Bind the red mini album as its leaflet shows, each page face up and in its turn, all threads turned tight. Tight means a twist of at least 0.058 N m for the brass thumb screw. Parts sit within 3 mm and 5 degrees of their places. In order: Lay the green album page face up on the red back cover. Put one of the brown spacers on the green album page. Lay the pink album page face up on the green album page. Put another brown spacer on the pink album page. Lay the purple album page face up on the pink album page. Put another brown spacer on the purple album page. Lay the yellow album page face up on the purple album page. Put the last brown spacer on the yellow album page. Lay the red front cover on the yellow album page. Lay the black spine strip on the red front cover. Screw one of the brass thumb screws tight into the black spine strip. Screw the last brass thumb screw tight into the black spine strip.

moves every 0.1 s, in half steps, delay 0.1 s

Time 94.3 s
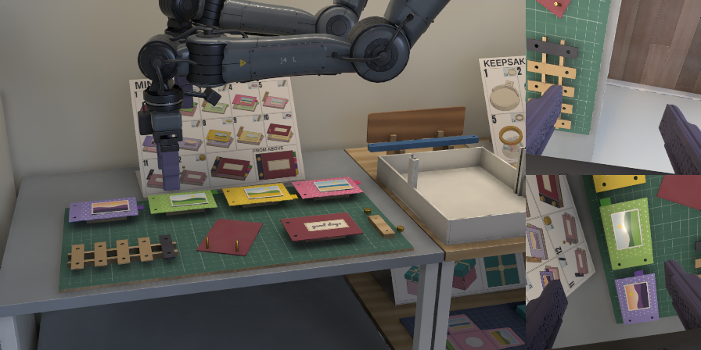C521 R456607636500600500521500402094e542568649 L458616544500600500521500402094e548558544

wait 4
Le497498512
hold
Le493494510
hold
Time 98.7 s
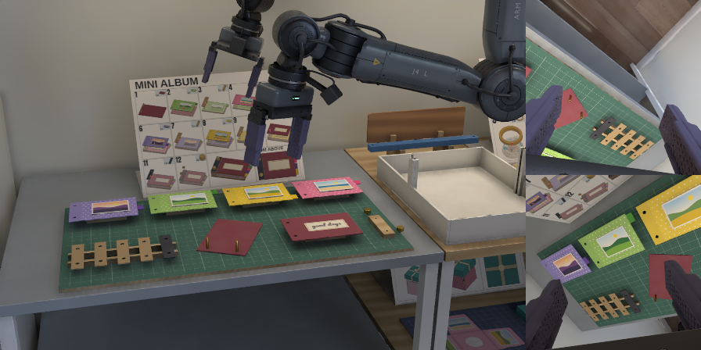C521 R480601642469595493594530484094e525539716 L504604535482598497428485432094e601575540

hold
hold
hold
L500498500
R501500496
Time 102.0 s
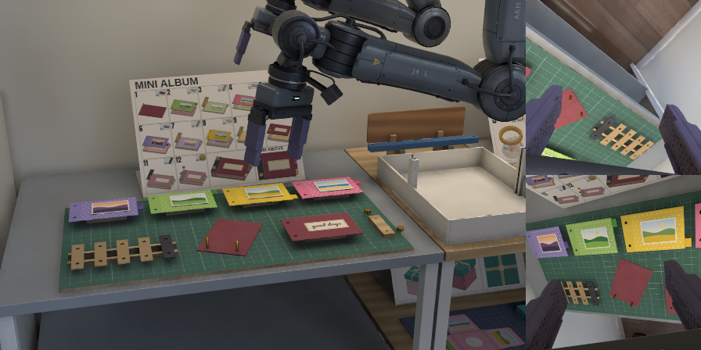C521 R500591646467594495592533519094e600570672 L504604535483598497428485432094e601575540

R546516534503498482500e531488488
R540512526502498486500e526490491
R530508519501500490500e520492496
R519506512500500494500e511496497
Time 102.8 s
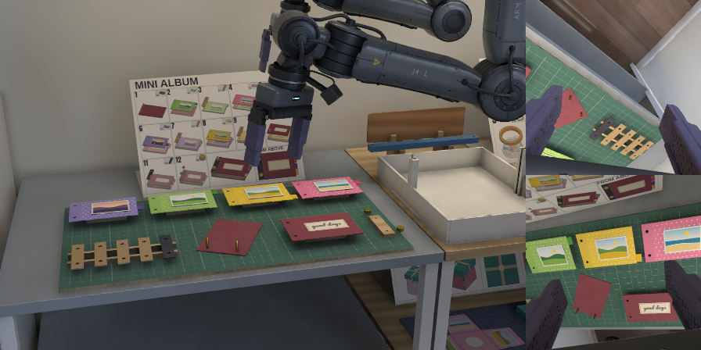C521 R513596655483598496596518521094e609567668 L504604535483598497428485432094e601575540

R500504500 L500502500
R500512500e500512500 L500512500e501512498
R500526500e498528499 L500528500e501526498
R500538500e498538499 L500540500e502538499
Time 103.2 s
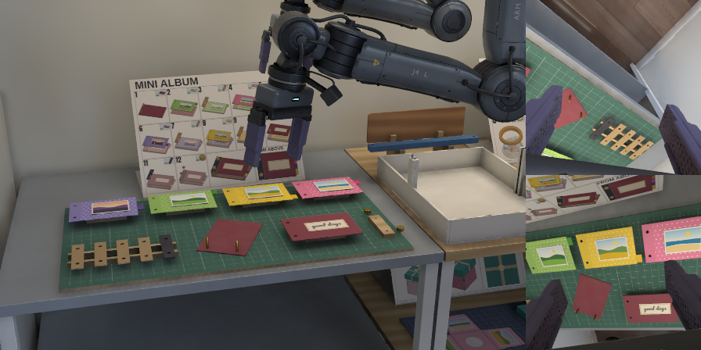C521 R513597655483598496596518521094e609567668 L504605535482598497428485432094e601576539

R500548500e502540501 L500548500e504540501
R500552500e502540501 L500552500e504542501
R500546500e500540500 L500546500e502540501
R500538500e500540500 L500538500e502540501
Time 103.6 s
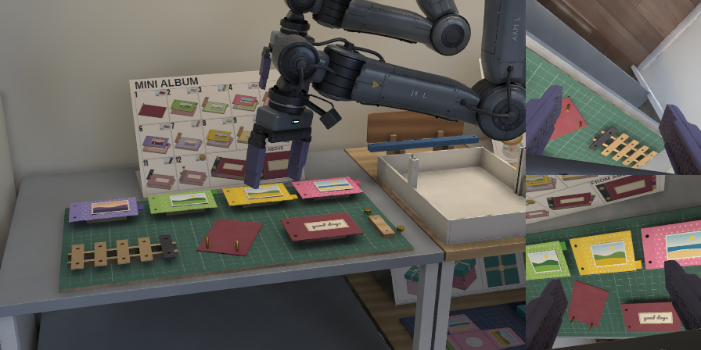C521 R513607655483598496596518521094e610576668 L504616535482598497428485432094e601584539

R500536500e498540499 L500536500e502540501
R500540500e498540499 L500540500e502540501
R500540500e498540499 L500540500e500540500
R500540500e498542499 L500540500e501540498
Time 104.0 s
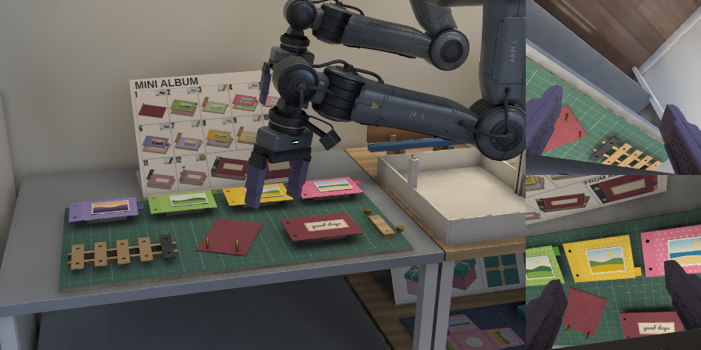C521 R513616655483598496596518521094e610585668 L504625535482598497428485432094e601593540

R500540500e498542499 L500540500e501542498
R500536500e498542499 L500536500e500542500
R500528500e494544500 L500528500e498542499
R500514500e496528501 L500514500e499524498
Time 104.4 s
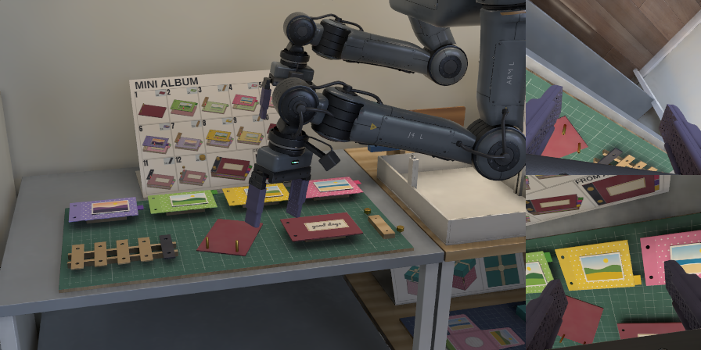C521 R513625655483598496596518521094e610594668 L504634535482598497428485432094e601602539

Re498508501 Le501506498
hold
hold
hold
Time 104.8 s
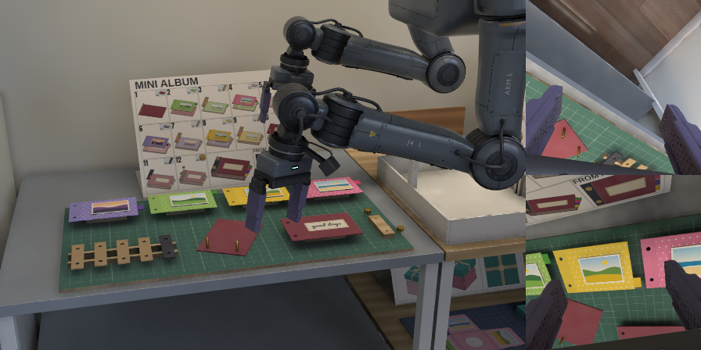C521 R513627655483598496596518521094e609598668 L504635535482598497428485432094e601606539

hold
B500500497
B500501489
B501503480
B501505470
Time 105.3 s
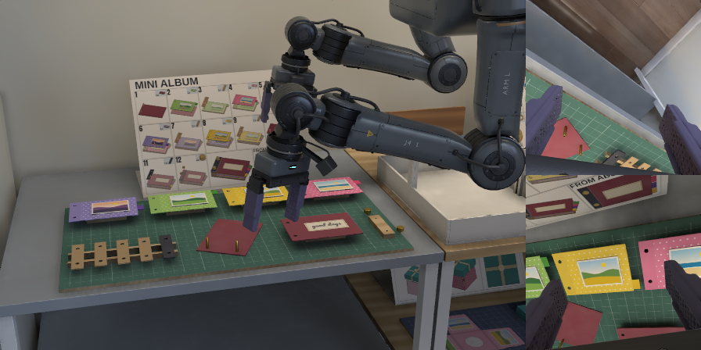C521 R514627657483598496597518519094e610598668 L503635537482598497427485433094e600606539

B501506461
B501507453
B502507446
B502508439
